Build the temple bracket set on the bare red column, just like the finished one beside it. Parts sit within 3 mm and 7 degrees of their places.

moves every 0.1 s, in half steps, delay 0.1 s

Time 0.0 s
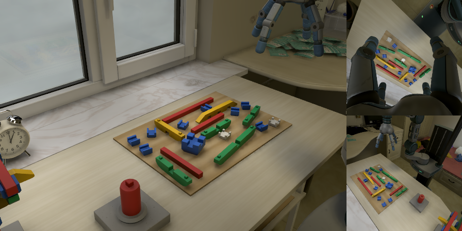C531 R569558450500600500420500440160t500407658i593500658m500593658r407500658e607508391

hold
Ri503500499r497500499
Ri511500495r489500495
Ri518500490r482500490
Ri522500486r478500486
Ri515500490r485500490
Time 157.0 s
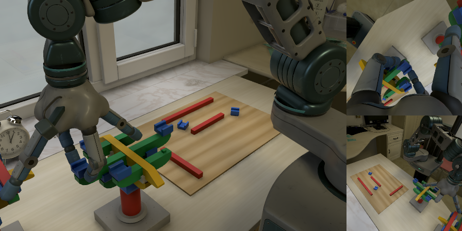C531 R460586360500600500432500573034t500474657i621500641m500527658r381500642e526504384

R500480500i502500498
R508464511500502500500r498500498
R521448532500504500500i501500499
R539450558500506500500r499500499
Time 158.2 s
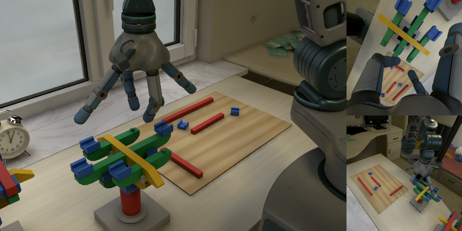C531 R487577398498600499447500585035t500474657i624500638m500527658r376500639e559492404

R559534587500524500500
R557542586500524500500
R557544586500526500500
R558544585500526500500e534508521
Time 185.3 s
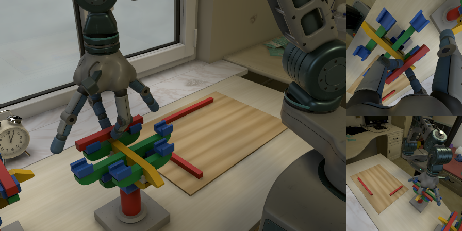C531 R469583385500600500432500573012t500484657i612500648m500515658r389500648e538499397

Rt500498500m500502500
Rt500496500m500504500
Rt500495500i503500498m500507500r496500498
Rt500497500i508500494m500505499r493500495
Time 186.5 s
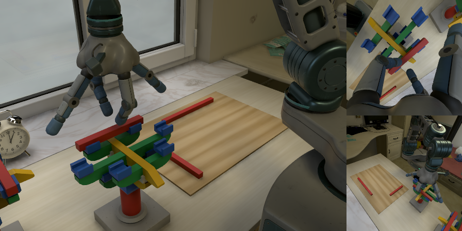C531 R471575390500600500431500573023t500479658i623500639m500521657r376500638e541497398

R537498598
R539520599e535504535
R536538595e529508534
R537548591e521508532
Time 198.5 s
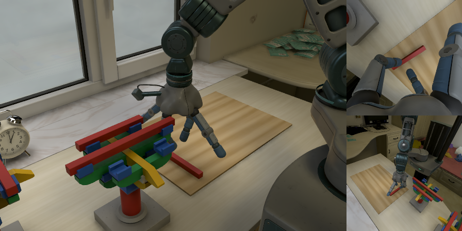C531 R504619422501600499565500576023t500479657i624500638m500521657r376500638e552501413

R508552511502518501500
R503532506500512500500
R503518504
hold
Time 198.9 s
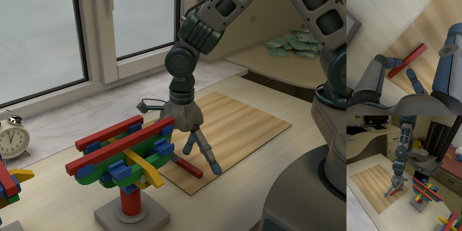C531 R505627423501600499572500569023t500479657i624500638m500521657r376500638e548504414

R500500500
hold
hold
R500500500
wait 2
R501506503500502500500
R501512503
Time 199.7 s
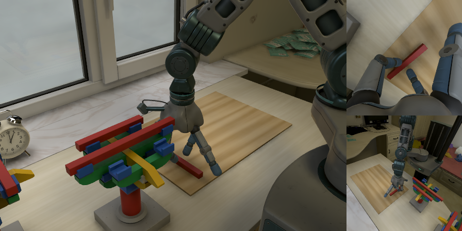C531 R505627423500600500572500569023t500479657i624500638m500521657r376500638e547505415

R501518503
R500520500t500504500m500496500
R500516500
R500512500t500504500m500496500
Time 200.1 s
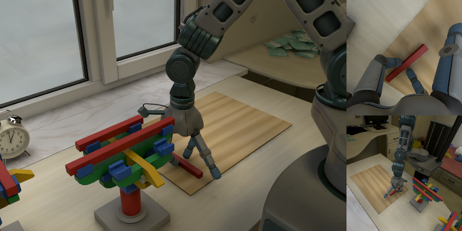C531 R505631424500600499573500569020t500481657i624500638m500519657r376500638e545507415

Rt500504500m500496500
Rt500504500m500496500
Rt500501500m500499500
Rt500502499i499500501m500496498r502500502
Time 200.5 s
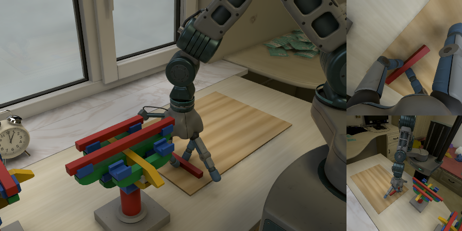C531 R505632424500600500573500569013t500484658i624500638m500516658r376500638e545507415

R500500500t500502498i497500503r505500505
R500488500t500504498i495500504m500494497r506500505
R501472498500498500500i495500504m500495498
R499446493500490500500i496500503r503500502
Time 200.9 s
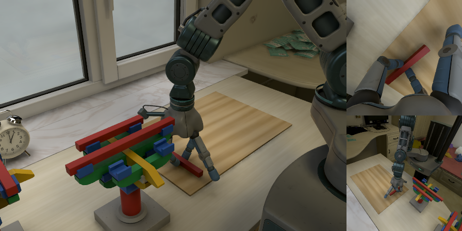C531 R505629424500600500572500569012t500484657i619500642m500516657r382500643e546506415

R496422486500480500500t500503499i494500505r505500504
R494406481500470500500i494500505r506500504
R494398478500466500500
R494396478500464500500i500500499r503500502
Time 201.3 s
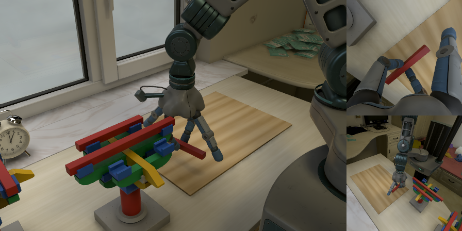C531 R504610420499600500558501582013t500484657i613500647m500516657r387500647e557497411

R493400480501464498500i504500497
R493414480499464497500i502500498
R492428482499464497500i498500502
R493444480500462500500i498500501
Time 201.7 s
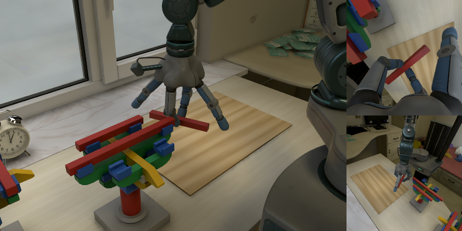C531 R502592416500600500534500594013t500484657i615500646m500516657r388500648e566492408

R491452475500462500500
R490456472501462498500i502500498
R490454469500464500500
R489450466498464499500
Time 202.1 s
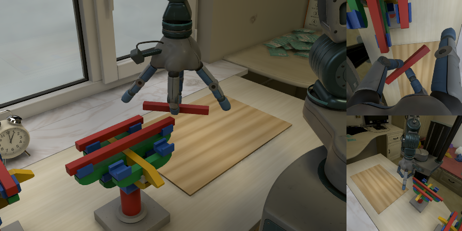C531 R500581410500600500506500600013t500484657i615500646m500516657r388500648e568491406

R488448464498464499500
R484458455501464498500
R482468442501462498500
R479482434500462500500
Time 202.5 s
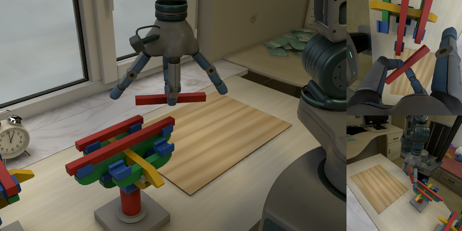C531 R497572400500600500478500598013t500484657i616500645m500516657r388500648e567490404

R477492430500464500500
R475500425500464500500
R474504419498464499500
R474508415498464499500
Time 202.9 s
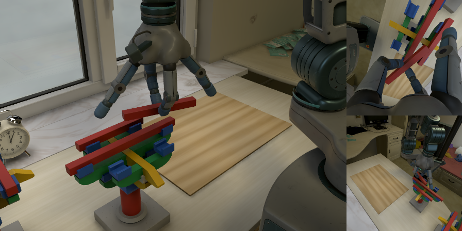C531 R492571384501600500452500588013t500484657i616500645m500516657r388500648e560491400

R474514415500466500500e455512473
R476522427500470500500e464514471
R484528446499478502500
R491528470499486502500
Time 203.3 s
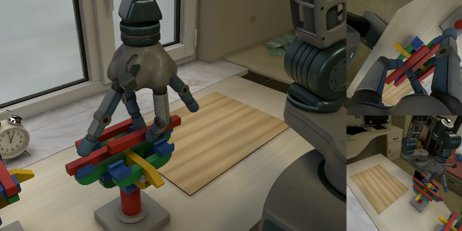C531 R487576368501600500434500576013t500484657i616500645m500516657r388500648e551493394

R496522486500492500500
R497512496
R500504500497498501500
hold
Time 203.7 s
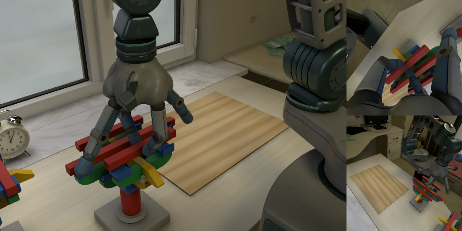C531 R486579367501600500431501573013t500484657i616500645m500516657r388500648e550494393

hold
hold
R500504500
R502510501
R502514501
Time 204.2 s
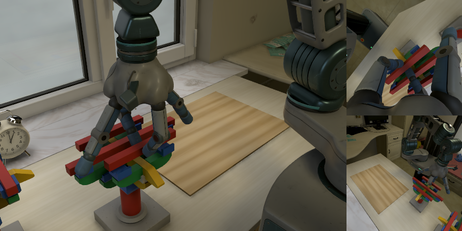C531 R486579367501600499431501573013t500484657i616500645m500516657r388500648e550494393

R502516501
R500514500
R500510500
hold
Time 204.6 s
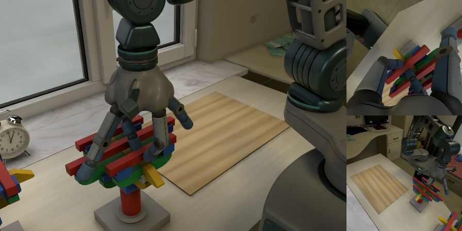C531 R486583367501600500431501573013t500484657i616500645m500516657r388500648e549494393

hold
R500500500
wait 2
Rt500501500m500497499
Rt500501500m500501500
Rt500498500m500502500
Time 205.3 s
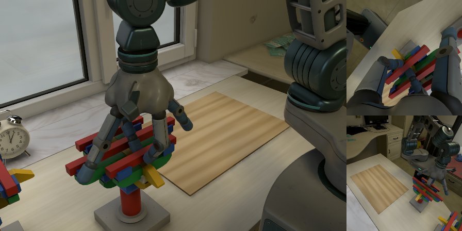C531 R486583367501600500431501573014t500484658i616500645m500517658r388500648e549494393

Rt500496500m500504500
Rm500504500
Rt500497500i502500498m500503500r497500498
Ri505500496r493500495
Ri506500495r491500493
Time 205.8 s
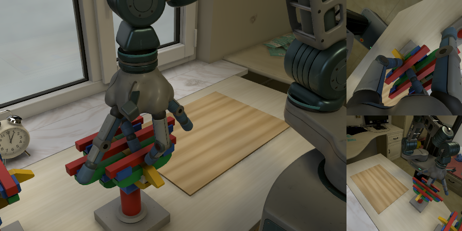C531 R486583367501600499431501573022t500480658i617500645m500521658r387500647e549494393

R500494500i506500495r492500493
R500484500r494500495
R507466499t500488500m500511500r496500497
R519448499t500479500i502500498m500523500
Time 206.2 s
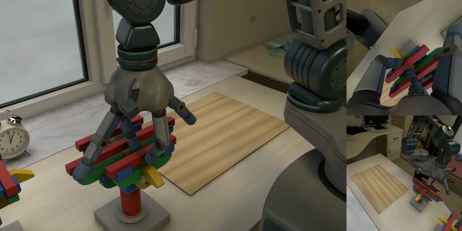C531 R486582367501600499431501573022t500479658i622500640m500521658r379500640e550494393

R538438498t500467500m500533500r499500499
R557438497t500463500i501500499m500538500
R561446497502500501500t500462499m500540499
R552456497t500463499m500540499
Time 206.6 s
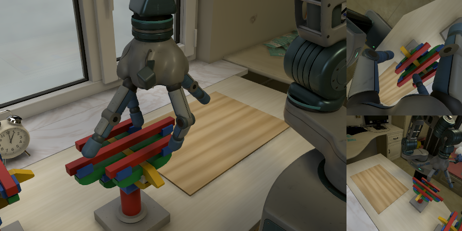C531 R495568366500600499431500573099t500439658i624500638m500558659r376500638e562490397

R538468498t500474499m500525500
R523480499t500486500m500517499
R513488501t500495500
hold
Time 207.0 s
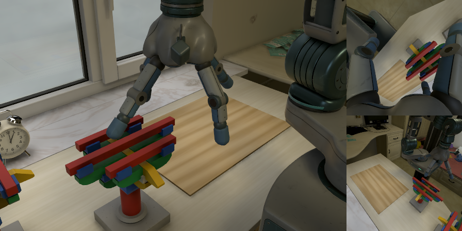C531 R503562366499600500431500573160t500407658i624500638m500591658r376500638e567489399

hold
hold
hold
hold
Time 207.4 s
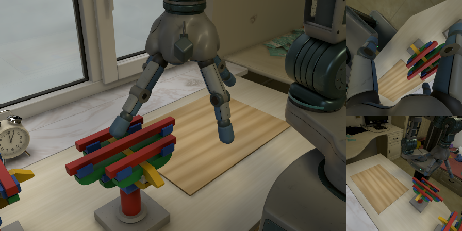C531 R503561366500600500431500573160t500406658i624500638m500594657r376500638e567489399

hold
hold
hold
hold
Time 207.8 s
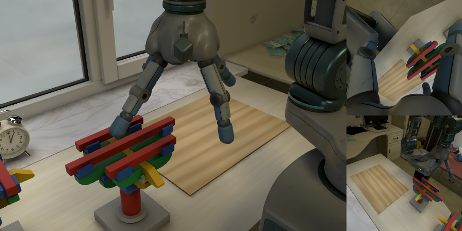C531 R503561366500600500431500573160t500406658i624500638m500594657r376500638e567489399

hold
hold
hold
hold
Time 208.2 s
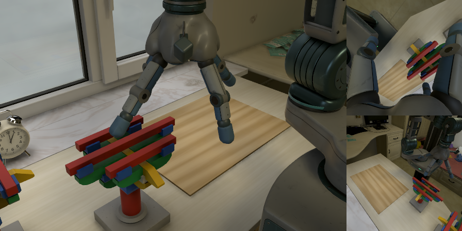C531 R503561366500600500431500573160t500406658i624500638m500594657r376500638e567489399

done
